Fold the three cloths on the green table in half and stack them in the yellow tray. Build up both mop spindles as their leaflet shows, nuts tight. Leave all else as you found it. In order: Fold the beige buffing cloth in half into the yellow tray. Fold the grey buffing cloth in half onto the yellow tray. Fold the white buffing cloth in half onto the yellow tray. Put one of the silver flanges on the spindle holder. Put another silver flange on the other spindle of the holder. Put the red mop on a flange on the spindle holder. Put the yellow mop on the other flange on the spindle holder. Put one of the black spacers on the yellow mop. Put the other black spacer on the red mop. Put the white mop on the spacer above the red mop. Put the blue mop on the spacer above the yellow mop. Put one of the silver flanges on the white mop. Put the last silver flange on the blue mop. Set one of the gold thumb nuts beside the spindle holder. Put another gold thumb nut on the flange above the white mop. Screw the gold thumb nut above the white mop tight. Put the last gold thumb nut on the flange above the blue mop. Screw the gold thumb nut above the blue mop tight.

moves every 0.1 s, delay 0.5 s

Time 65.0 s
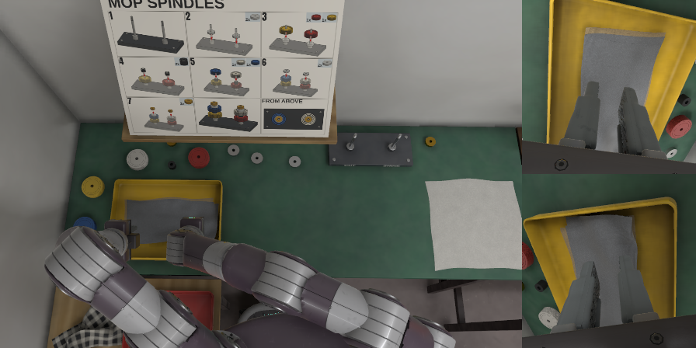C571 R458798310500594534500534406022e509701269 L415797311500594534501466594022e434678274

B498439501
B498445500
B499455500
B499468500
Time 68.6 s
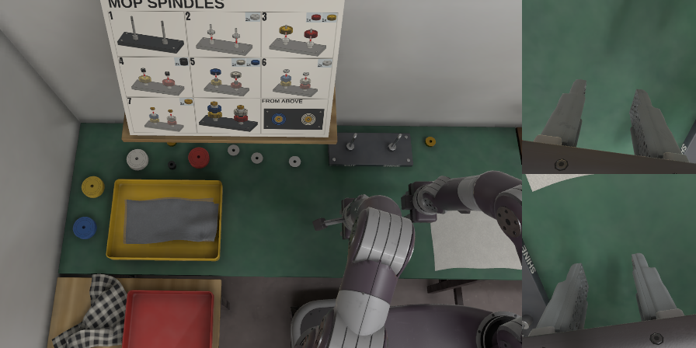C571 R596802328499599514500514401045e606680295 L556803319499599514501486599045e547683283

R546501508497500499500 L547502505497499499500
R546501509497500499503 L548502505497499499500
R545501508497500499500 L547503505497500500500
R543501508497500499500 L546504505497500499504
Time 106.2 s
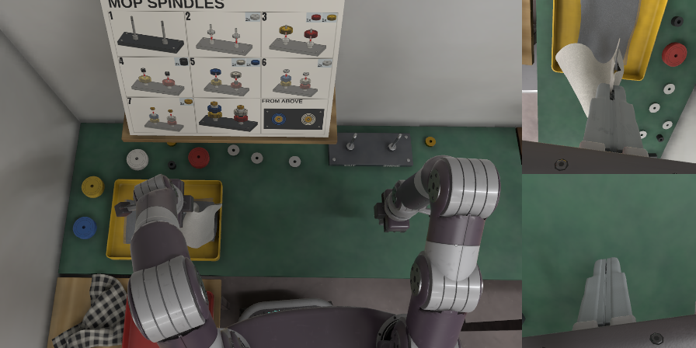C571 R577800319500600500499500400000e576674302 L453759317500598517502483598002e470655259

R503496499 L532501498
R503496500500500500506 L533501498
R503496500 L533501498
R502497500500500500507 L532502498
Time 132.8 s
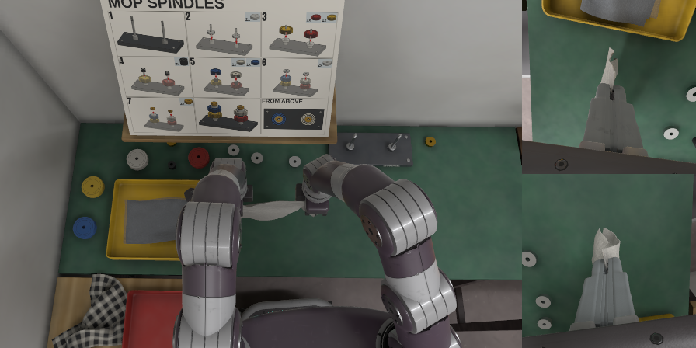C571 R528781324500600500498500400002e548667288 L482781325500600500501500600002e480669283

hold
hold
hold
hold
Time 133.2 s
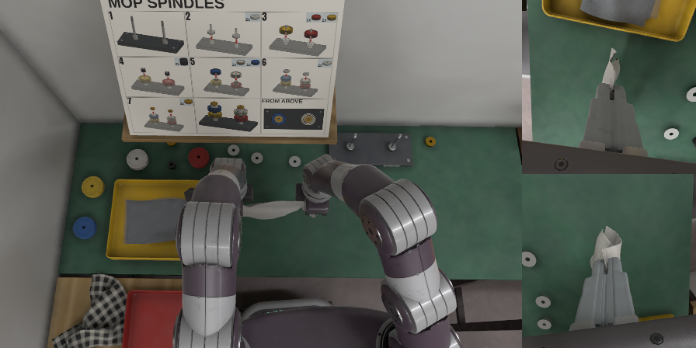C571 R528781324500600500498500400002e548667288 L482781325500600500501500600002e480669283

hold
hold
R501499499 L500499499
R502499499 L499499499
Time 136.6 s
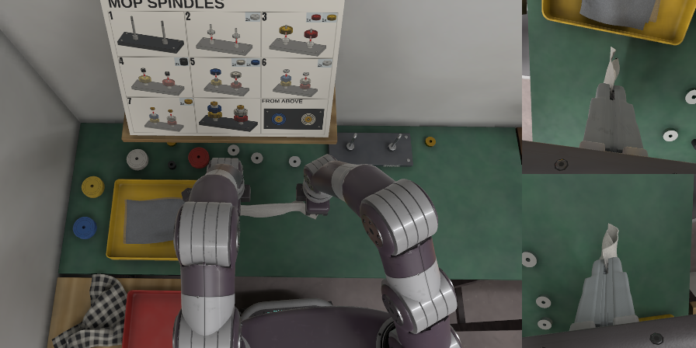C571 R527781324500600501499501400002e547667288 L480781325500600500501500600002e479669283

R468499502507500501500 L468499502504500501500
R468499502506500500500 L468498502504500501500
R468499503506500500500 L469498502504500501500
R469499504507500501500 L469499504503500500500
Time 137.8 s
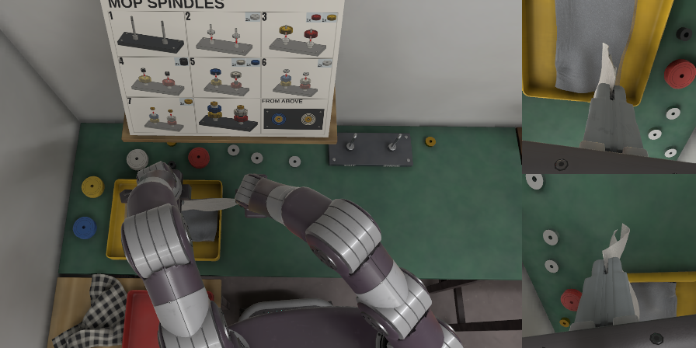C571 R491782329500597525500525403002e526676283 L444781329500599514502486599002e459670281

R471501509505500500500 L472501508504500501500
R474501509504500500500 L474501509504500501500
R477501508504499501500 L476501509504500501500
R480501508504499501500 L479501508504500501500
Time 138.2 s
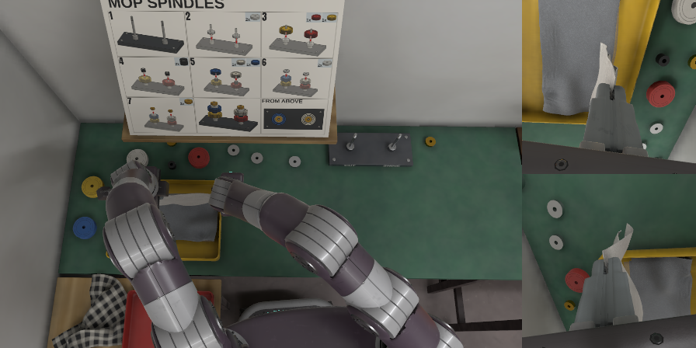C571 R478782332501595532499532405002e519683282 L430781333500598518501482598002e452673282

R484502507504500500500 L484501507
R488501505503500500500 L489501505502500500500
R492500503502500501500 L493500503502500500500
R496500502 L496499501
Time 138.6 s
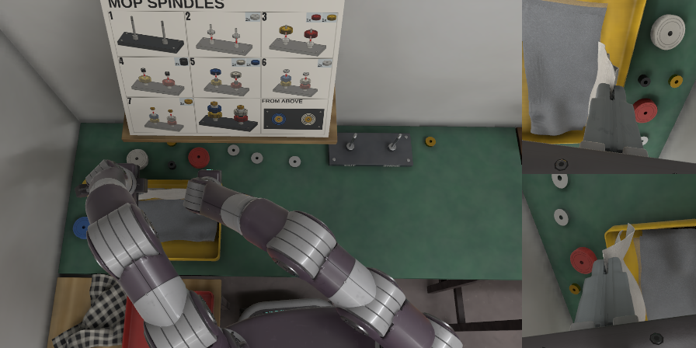C571 R467783336501593537499537407002e514689282 L420782337500597523501477597002e447676282

L499499500
R501499500
hold
hold
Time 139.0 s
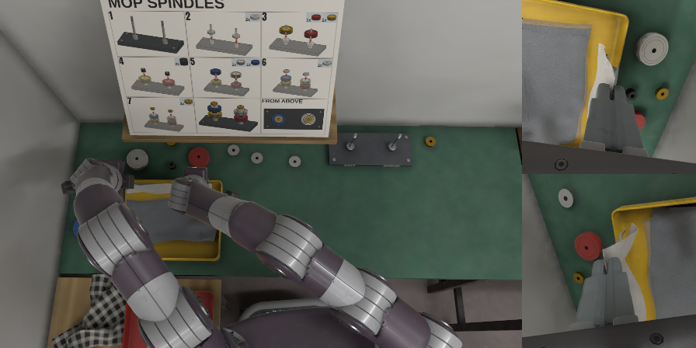C571 R460784339501591541500541409002e510696283 L412783340500597526502474596002e443680283

hold
hold
hold
R502498498 L502498499
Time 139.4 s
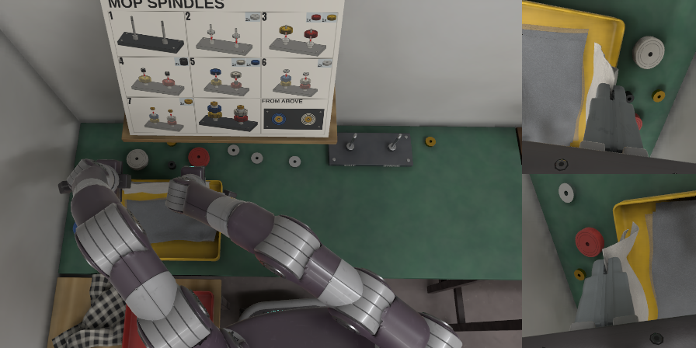C571 R458784340500591542499542409002e510697283 L411783340500596527502473596002e442681283

hold
hold
hold
hold
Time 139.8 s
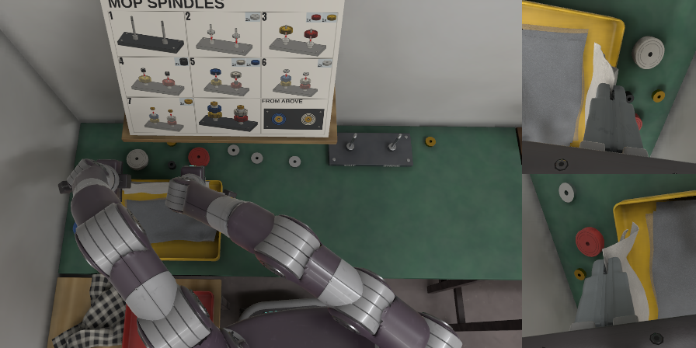C571 R458784340500591542499542409002e510697283 L411783341500596527502473596002e442681283

hold
hold
hold
hold
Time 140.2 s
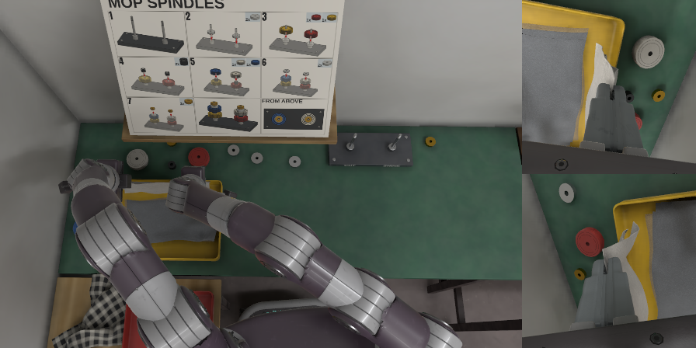C571 R458784339500591542499542409002e510697283 L411783340500596527502473596002e442681283

R501501501 L501500500
R501503502 L501502502501500500500
R501505504 L501505504502500500500
R501508506 L501508505502500500500
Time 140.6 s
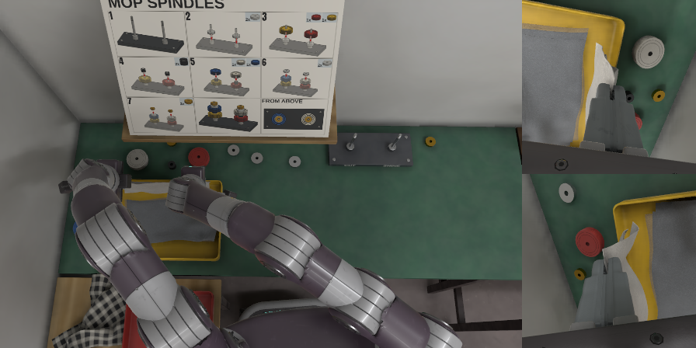C571 R458784339500591542499542409002e510697283 L411783340500596527502473596002e442681283

R502511507 L501511507502500500500
R502512507 L501512508503499500500
R501513505 L501513505
R501513502 L501512502
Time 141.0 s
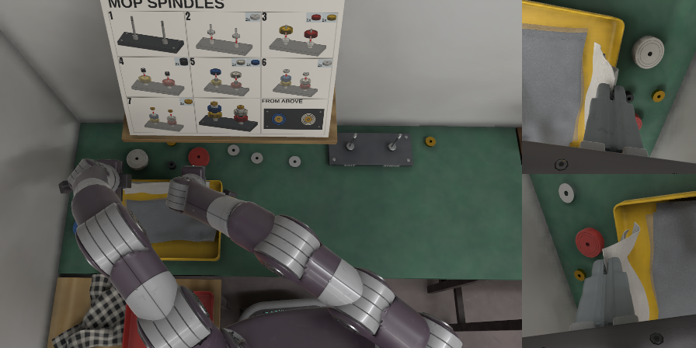C571 R458784340500591542499542409002e510698283 L411783341500596528502472596002e442681284

R501512499 L501511499500500501500
R501510496 L501510496499500501500
R501509493 L501509493498500500500
R501509490 L501508490497500500500
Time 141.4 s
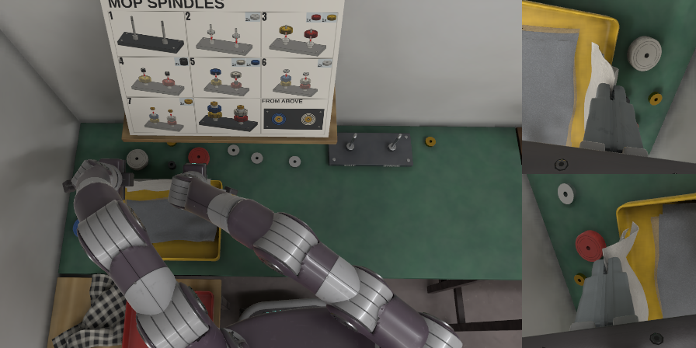C571 R459789343500591542499542409002e509702285 L411788344500595531501469595002e441685286

R501508489 L501508489496500500500
R501507488 L501507488496500500500
R501507488 L501507488496500500500
R501507488499500500500 L501507488496500500500
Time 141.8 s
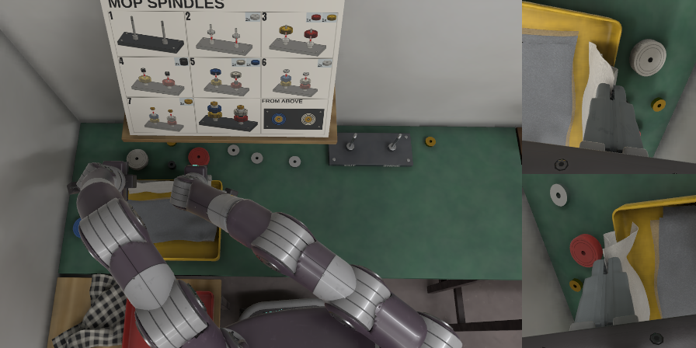C571 R458795343500591542499542409002e508706286 L411794344500595531501469595002e440688288

R502507488 L501507488496500501500
R501507488 L501507488497500501500
R501507488 L501507489497500500500
R501507488 L501507488496500500500
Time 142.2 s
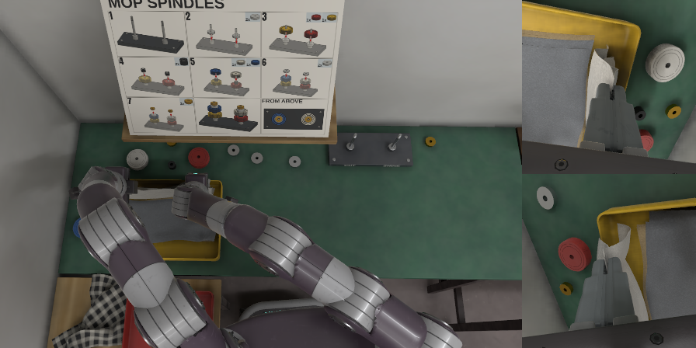C571 R458799339500591542499542409002e507707284 L411798340500597525501475597002e439690288

R501507488499500500500 L501507488496500500500
R501507488 L501506488497500500500
R501507487499500500500 L501506488498500500500
R501507487499500500500 L501506487498500500500
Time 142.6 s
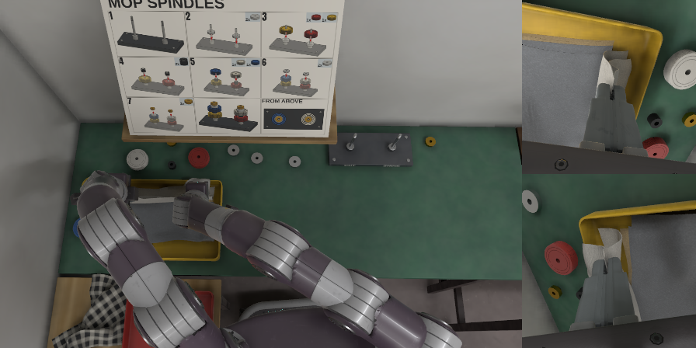C571 R458802335500591541499541409002e506707283 L411801336499598521501479598002e438691288

R501506487498500500500 L501506486
R501506488 L501506487498500500500
R501506488 L501506488
R502507487499500500500 L501506488499500501500
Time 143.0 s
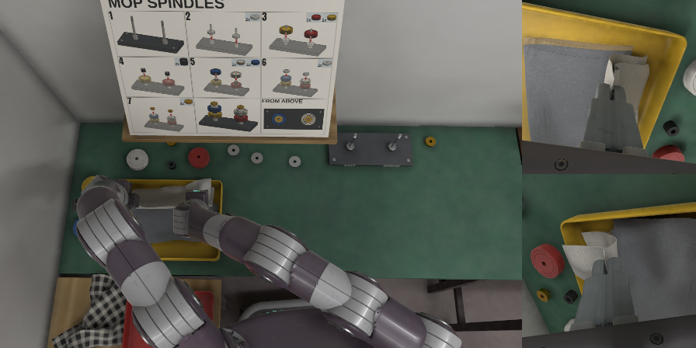C571 R458806329501591540499540409002e505708281 L411805331500599515501485599002e437693288

R501506487498500501500 L501505487498500501500
R501506487 L501505487498500500500
R501506487499500500500 L501506487498500500500
R501506487499500500500 L501506487
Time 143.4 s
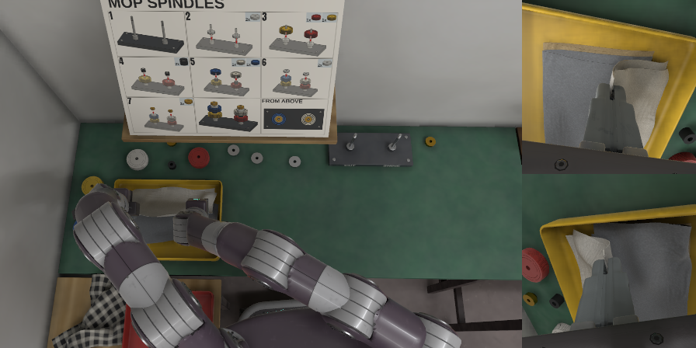C571 R458809325501592539499539408002e504708279 L411808326500599513501487599002e436694287

R501506487498500500500 L501506487499500500500
R501506488 L501506488498500500500
R501506489 L502505489
R501505490499500500500 L501504490
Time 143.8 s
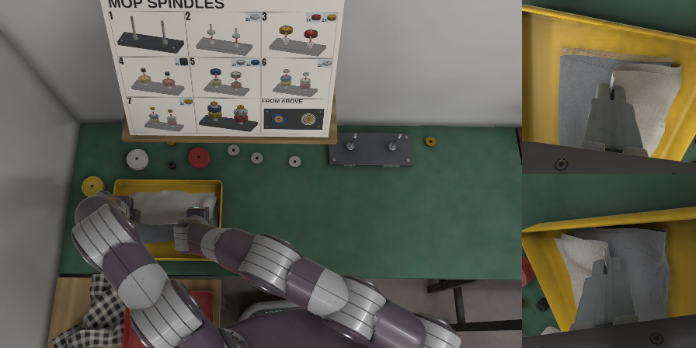C571 R458812320500593537499537407002e503709277 L411810321500599511501489599002e435694287

R501503493 L501503492499500500500
R501501495 L501501495
hold
hold
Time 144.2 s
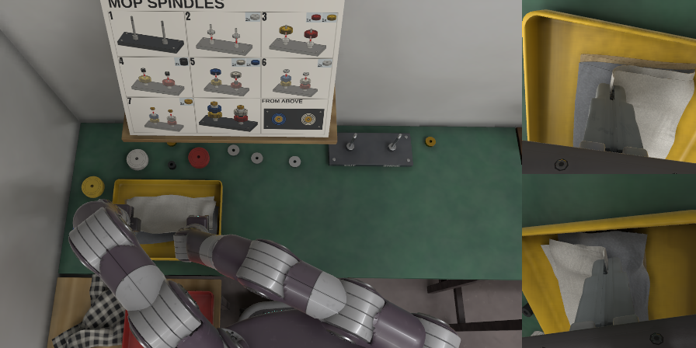C571 R458815315500594535499535406002e501710275 L410814316500600508501492600002e433696286

hold
R501499500500500500520 L501499499500500500520
hold
hold
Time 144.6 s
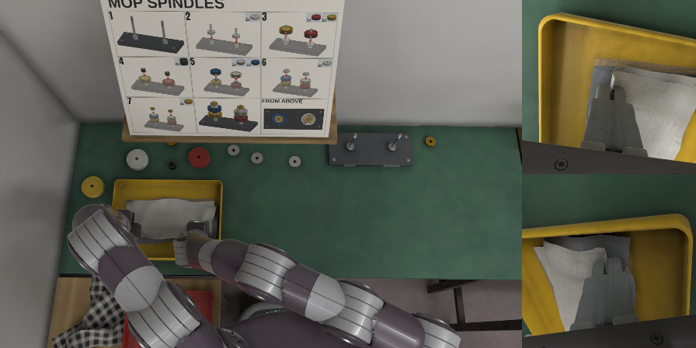C571 R458816312501594534499534406002e501710274 L411815313500600507501493600002e433696285

hold
hold
hold
R501498498 L501498499
R501498496 L501497497
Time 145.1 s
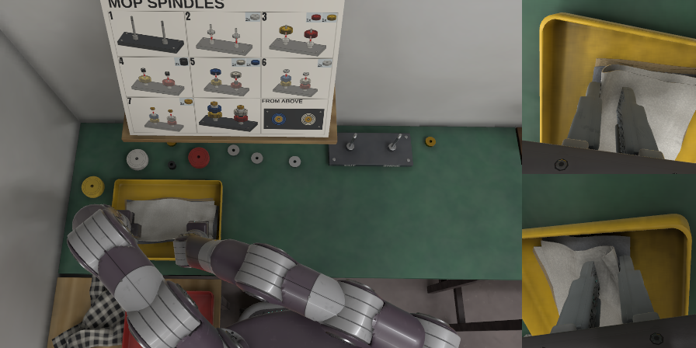C571 R458816312501594534499534406022e501710274 L411815313500600507501493600022e433696285

R501497494 L501496494
R502495492 L500495492501500501500
R501493490 L501493491
R501491489 L502492489501500500500
R501490490 L501489490
R501487492 L501487491
R502483494499500500500 L501483494
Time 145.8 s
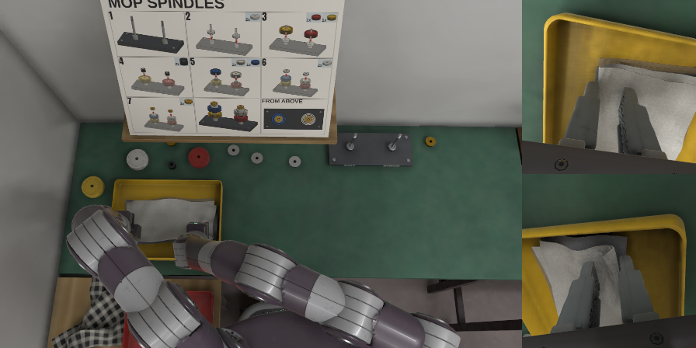C571 R458816311501594534499534406022e501709273 L411815312500600507501493600022e433695284

R503479497 L503480497
R505477500497500500500 L504477501
R505477503496500500500 L505476503
R506478505495500500500 L505477505499500500500
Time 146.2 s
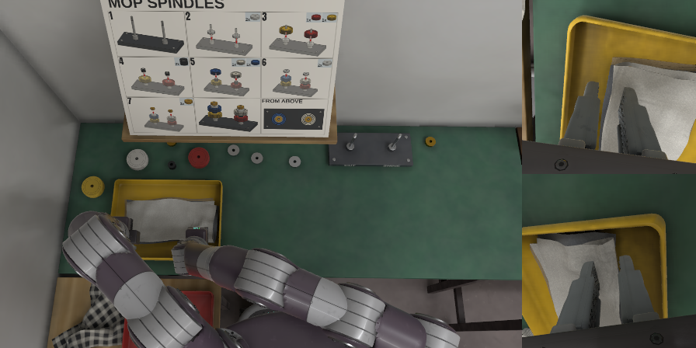C571 R458812307500594534499534406022e501705271 L410811308499600509501491600022e433691281

R506480506496500500500 L506480506
R504485505497500500500 L505485505
R503490503498500500500 L503490503
hold
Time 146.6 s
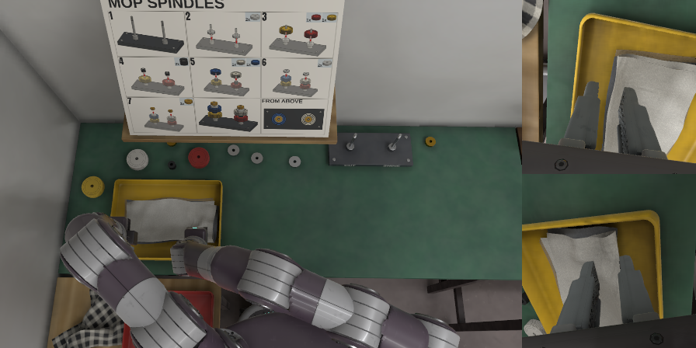C571 R459805306500595532499532405022e503699270 L411804307499600508501492600022e435686279

hold
hold
hold
R505498499500501500500 L503497499499501500500
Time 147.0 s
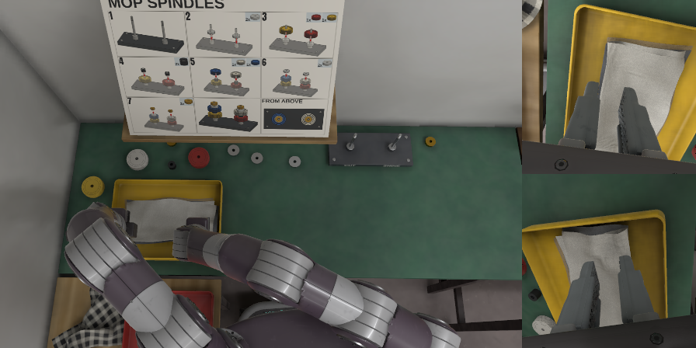C571 R461797309500596527499527404022e507693273 L413796310499600508501492600022e439680278

R509496499499501500503 L505496499499501500504
R515493499498502501500 L509493499499502500500
R522491499497503501508 L513491499499503500507
R530488498495505501500 L516488499499505500500
R536485498494506500506 L519486499499506500506
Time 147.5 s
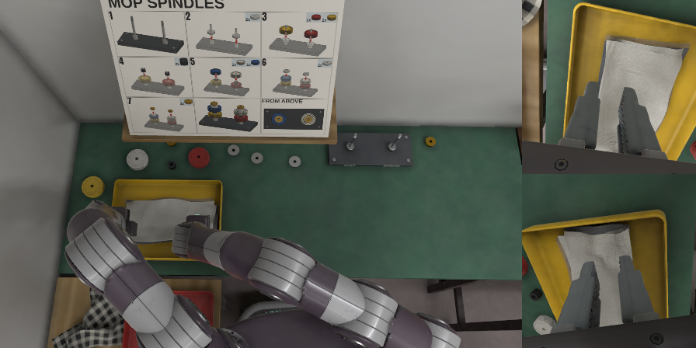C571 R461796309500597526500526403022e507693273 L413795310499600507501493600022e440680278

R542483498494507500500 L522483499499506500500
R546482498493507501505 L525482499498507500505
R549481498492508501500 L526481499498508500500
R550481498492508500505 L527481500498508500505
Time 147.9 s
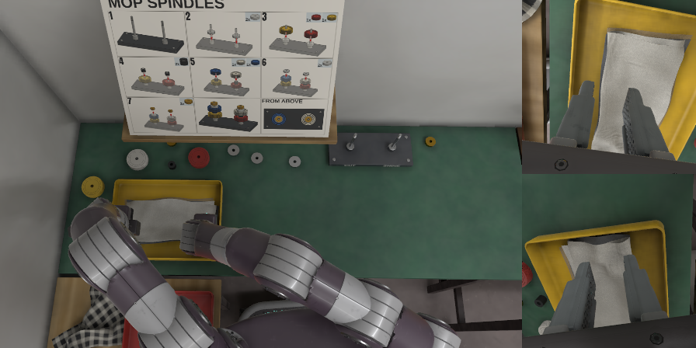C571 R466794309500597523497523403030e511688274 L416793310500600506504494600031e442678277

R549481498493509500500 L528482500498508500500
R549482498494509500503 L529484500498509500500
R550484499495511500500 L532485501499510500500
R550485499496512500500 L535486501499511500504
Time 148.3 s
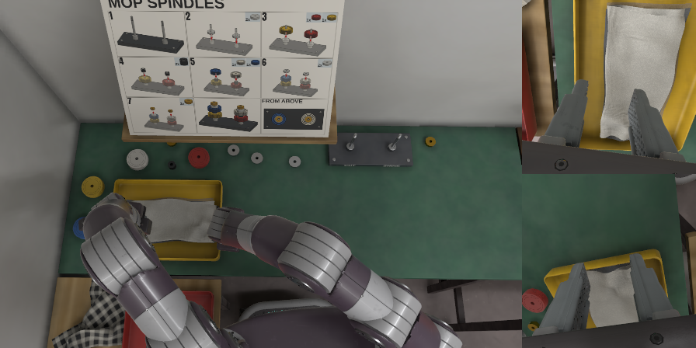C571 R483788308500599515487515402041e521677276 L425787310500600504513496599042e449672276

R550486500497514500500 L538487501499512500500
R551487501498515500500 L540488502500513499500
R552489501499516499500 L543490503500514499500
R551490501499516499500 L545491503500515499500
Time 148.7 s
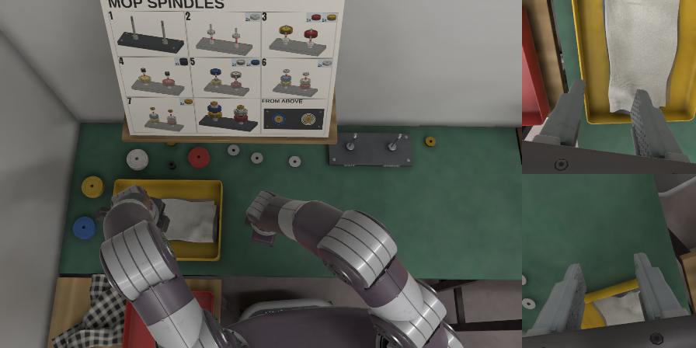C571 R503780308500600505475505403049e535667277 L436780310499600501525499597047e457667273

R551490501500517499500 L545491503500515499500
R551490502500517499500 L545491503500515499500
R551490502500517499500 L545492504500515499500
R551490502500517499500 L544492504500515499500
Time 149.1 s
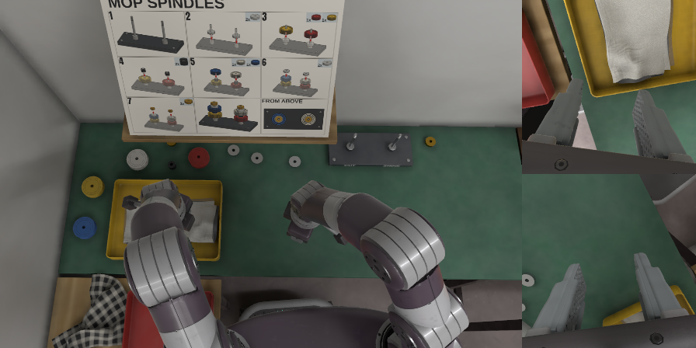C571 R524774309499600501457500410049e548660276 L452774311499600500542500591051e466662270

R551491501500517499500 L543492504500514499500
R550491501500517499500 L541492503500513499500
R549491501500517498500 L535493502500512499500
R547492502500517498500 L529494502500510499500
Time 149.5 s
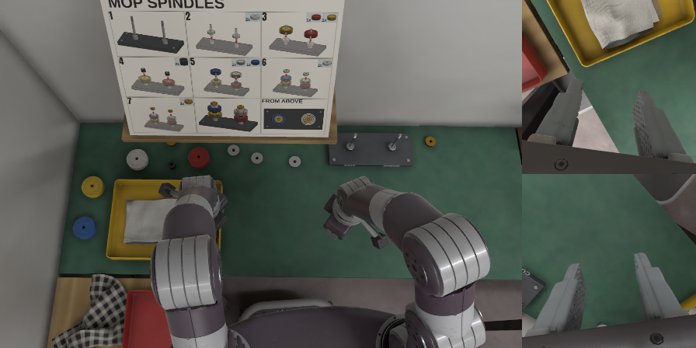C571 R545771310499600500437499422049e560656273 L470771312499600500560501580051e475660268

R545494501500517499500 L522496502500507499500
R544495501500518499500 L515497502500505499500
R543496501500518498500 L508498500500503499500
R542496500500517498500 L503499499
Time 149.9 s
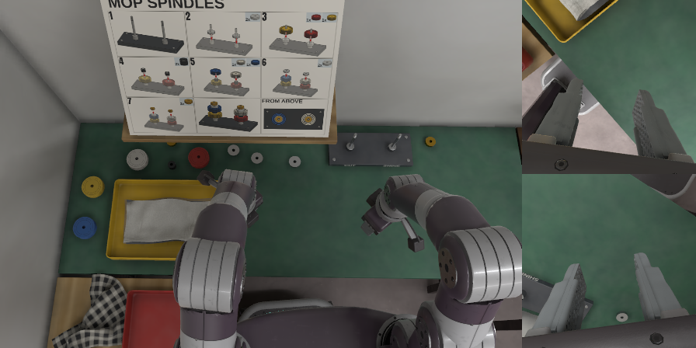C571 R566767311498600500420499440049e570653269 L488768314498600500575501566051e483659267

R541497500500517499500 L501499499
R541497500500517499500
R541497500500517499500
R541497500500517499500
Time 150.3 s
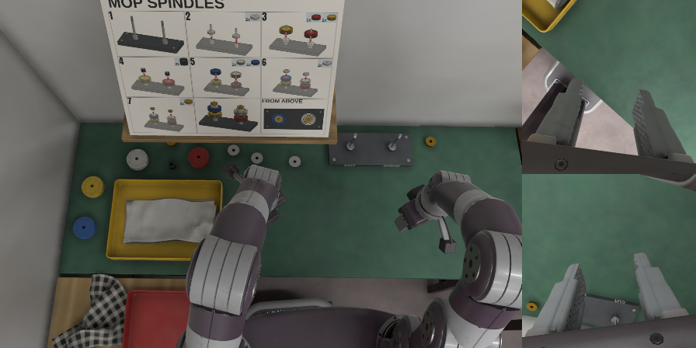C571 R585765311499600500408499462049e577653268 L498766315499600500582501557051e486660268

R537497500500516499500
R534497500500514499500
R527497500499512499500
R521498500500510499500
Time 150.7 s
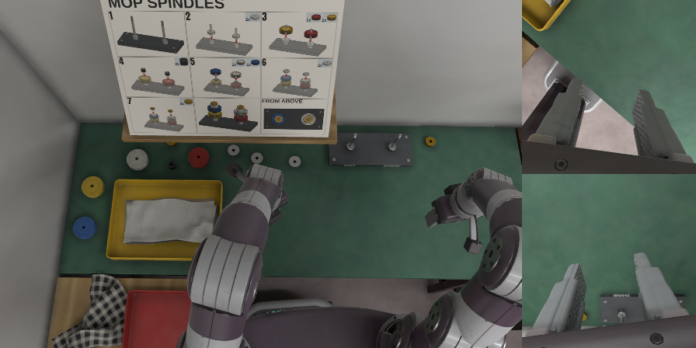C571 R604763312499600500401499488049e586655269 L499766315499600500583500556051e487660267

R514499500500506499500
R509498500500504499500
R504498499
hold
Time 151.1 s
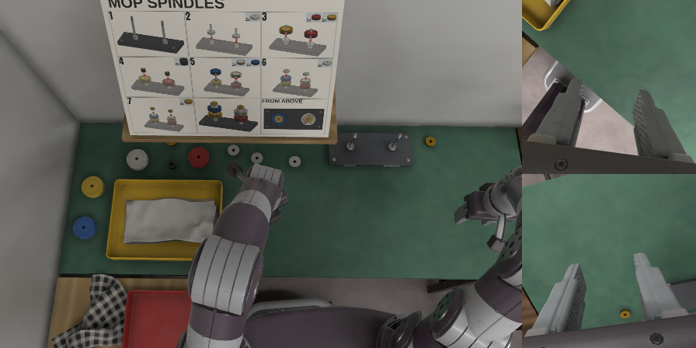C571 R617763312499600500400499508049e591656270 L499766315499600500583500556051e487660267

hold
hold
hold
L499500499
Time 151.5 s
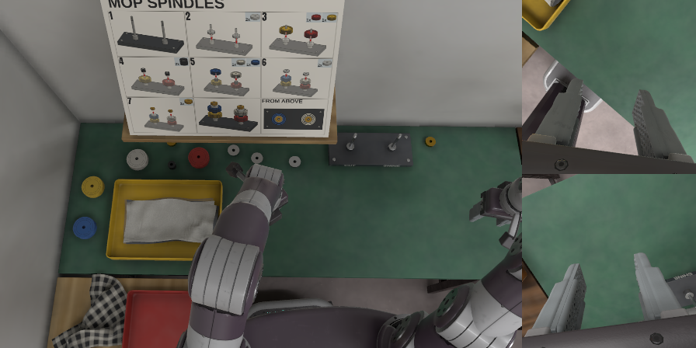C571 R624762312499600500402499518049e594657272 L499766315499600500583500556051e487660268

R498499499 L498500499
R497499499 L497500499
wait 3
B501498500
B507489500
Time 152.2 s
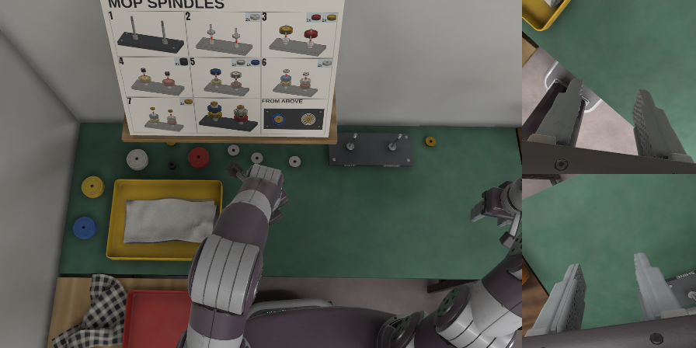C571 R624762312500600500402500519049e594657271 L499766315499600500583500556051e487660268

B513477500
B517470501
B514474501
B508487500
hold
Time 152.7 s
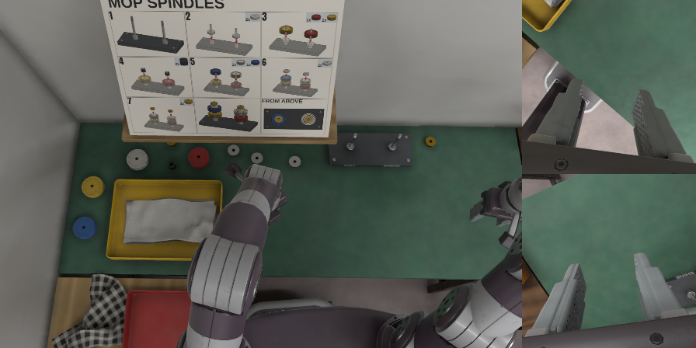C571 R624762312500600500402500519049e594657272 L499766315499600500583500556051e487660268

hold
hold
hold
hold
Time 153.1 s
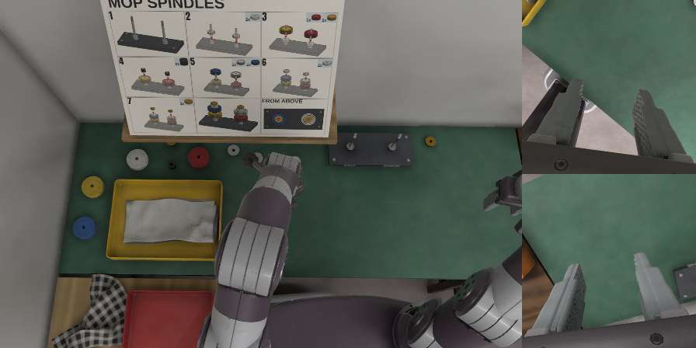C571 R635763320499600500402499519049e604657278 L509766322499600500583501556051e496660274

hold
hold
hold
hold
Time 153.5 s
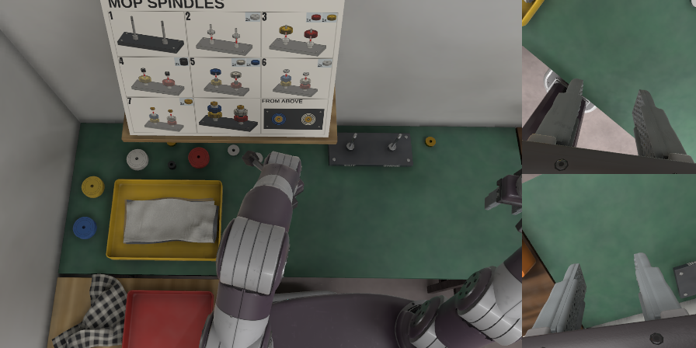C571 R633761319500600500402500519049e604657279 L508766321500600501583500556051e497660275

R499503499e500504501 L499503499e500504500
R500510500e500511500 L500510500e500511500
R500518499e500519500 L500518499e500518500
R499523499e501523501 L500523499e500522501
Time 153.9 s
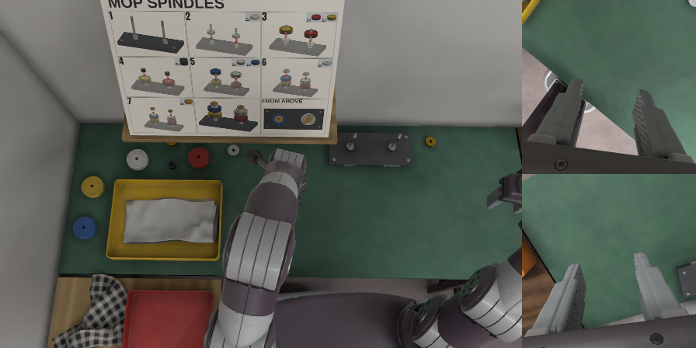C571 R635762320500600500402500519049e605657279 L510766322499600500583500556051e497660275

R499527499e502524503 L499528499e501525504
R499524499e502523502 L499525499e501523502
R499521499e500521500 L499521499e500521500
R499519499e499521499 L499519499e500521499
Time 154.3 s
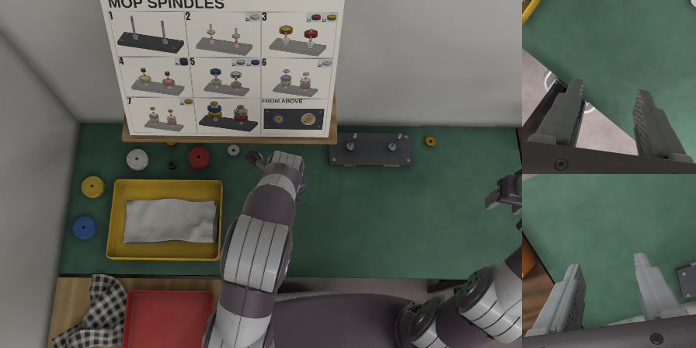C571 R635764320500600500402500519049e605659279 L509768322499600500583500556051e497662275

R499519498e500521499 L499520499e500521499
R499520498e500521500 L499521499e500522500
R500520499e500521500 L499520499e500521500
R500520499e500521500 L500519499e500520499
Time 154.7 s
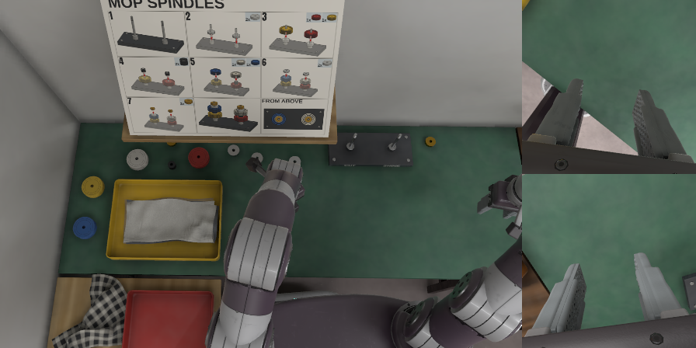C571 R635776320500600500402500519049e605671280 L509780322499600500583500556051e497674276

R499518499e499521499 L500518499e500520499
R499513499e497519497 L499514499e499519496
R499506499e498511497 L499507499e499512496
hold
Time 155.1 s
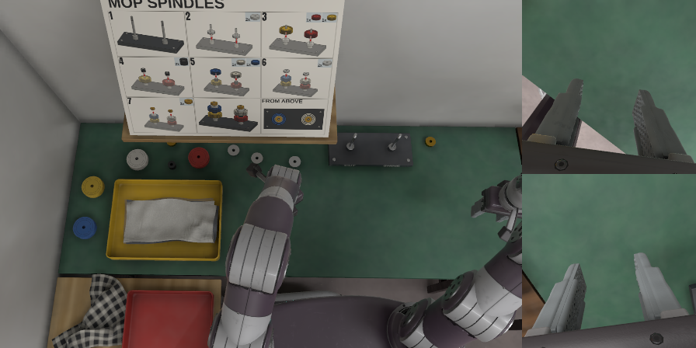C571 R635785320500600500402500519049e605680280 L509789322499600500583500556051e497683276

hold
hold
L499500499
L499500499
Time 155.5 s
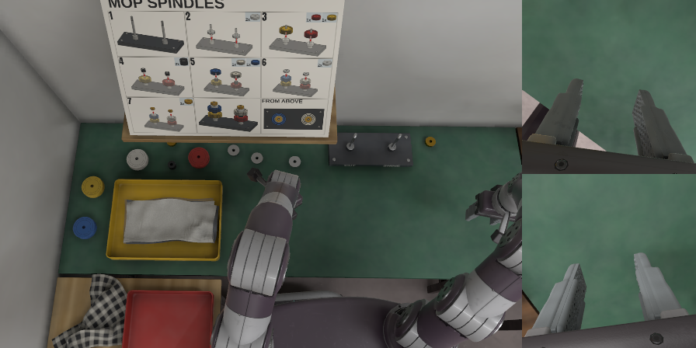C571 R635792320500600500402500519049e605686279 L509796322499600500583500556051e497689275

L500500501501501500500
L501501504502502501500
L502503509503503501500
L503504513505505502500
